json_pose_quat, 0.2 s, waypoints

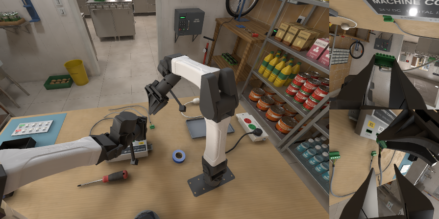R 361 -151 175, -3 74 -67, -45 59 67, 33. L 333 -89 111, 70 -56 -44, 61 79 -4, 30. Camera -84 -30 648, 66 -26 -70, -37 -93 0
{"right": {"position": [0.361, -0.151, 0.175], "rotation": [0.082, -0.220, 0.888, 0.396], "gripper": 0.033}, "left": {"position": [0.333, -0.089, 0.111], "rotation": [0.494, 0.265, 0.807, -0.185], "gripper": 0.030}}

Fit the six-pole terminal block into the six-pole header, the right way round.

{"right": {"position": [0.352, -0.131, 0.170], "rotation": [0.074, -0.242, 0.877, 0.409]}, "left": {"position": [0.335, -0.076, 0.127], "rotation": [0.535, 0.280, 0.769, -0.209], "gripper": 0.020}}
